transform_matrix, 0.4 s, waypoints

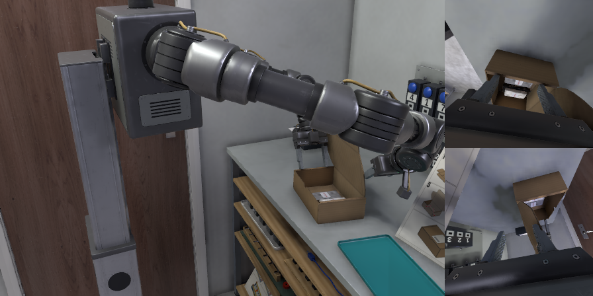R 618 -249 183, 18 74 -65, -97 23 0, 57. L 601 43 91, -11 -46 -88, 97 -22 0, 80. Base. Camera -162 -1043 707, 33 86 -39, 93 -37 -4
right matrix: -0.148 -0.973 0.180 0.618 -0.630 0.233 0.741 -0.249 -0.763 -0.004 -0.647 0.183; gripper: 0.057
left matrix: 0.196 0.975 -0.107 0.601 0.857 -0.223 -0.464 0.043 -0.476 -0.001 -0.879 0.091; gripper: 0.080
base: 0.000 0.000 0.000

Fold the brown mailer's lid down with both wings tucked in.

right matrix: -0.148 -0.975 0.166 0.607 -0.641 0.222 0.735 -0.215 -0.753 0.002 -0.657 0.179; gripper: 0.067
left matrix: 0.198 0.975 -0.103 0.602 0.861 -0.223 -0.458 0.043 -0.469 0.002 -0.883 0.076
base: 0.000 0.000 -0.001
